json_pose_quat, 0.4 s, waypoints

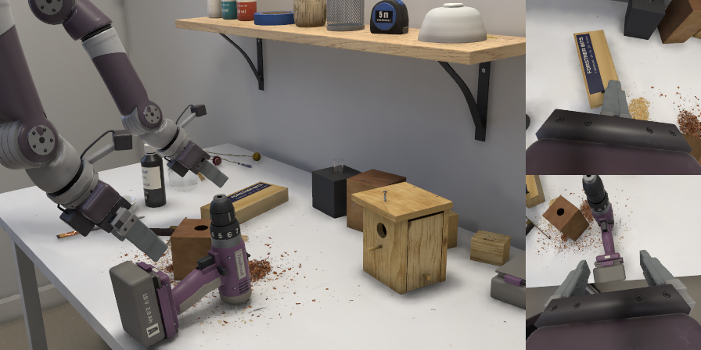R 540 -161 175, 41 47 -78, 75 -66 0, 90. L 543 317 104, 56 42 -71, 59 -80 -1, 0. Camera 886 -1005 559, -18 93 -31, 98 17 -4
{"right": {"position": [0.540, -0.161, 0.175], "rotation": [0.135, -0.859, -0.390, -0.302], "gripper": 0.090}, "left": {"position": [0.543, 0.317, 0.104], "rotation": [0.123, -0.879, -0.288, -0.359], "gripper": 0.000}}

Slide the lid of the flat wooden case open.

{"right": {"position": [0.540, -0.161, 0.174]}, "left": {"position": [0.537, 0.321, 0.051], "rotation": [0.119, -0.878, -0.290, -0.363]}}
